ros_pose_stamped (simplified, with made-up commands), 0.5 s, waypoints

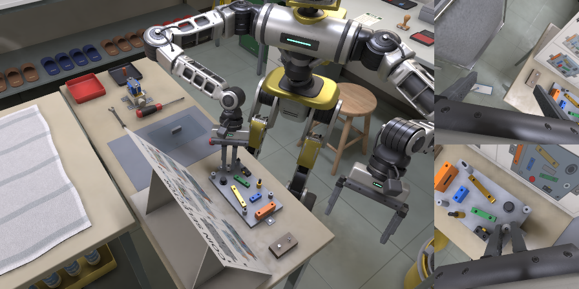R 430 -68 41, 39 16 -91, 38 -93 0, 17. L 552 299 181, 47 -5 -88, -11 -99 0, 110. Base. Camera 1008 202 803, -61 -33 -73, -47 88 0
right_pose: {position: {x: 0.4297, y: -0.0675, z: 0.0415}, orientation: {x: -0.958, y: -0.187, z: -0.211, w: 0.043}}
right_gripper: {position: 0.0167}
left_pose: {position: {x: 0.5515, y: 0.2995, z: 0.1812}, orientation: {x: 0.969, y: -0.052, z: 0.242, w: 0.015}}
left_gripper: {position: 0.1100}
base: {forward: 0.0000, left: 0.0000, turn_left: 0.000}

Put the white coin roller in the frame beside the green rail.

right_pose: {position: {x: 0.4300, y: -0.0673, z: 0.0289}, orientation: {x: -0.959, y: -0.187, z: -0.208, w: 0.046}}
right_gripper: {position: 0.0003}
base: {forward: -0.0001, left: 0.0001, turn_left: 0.000}
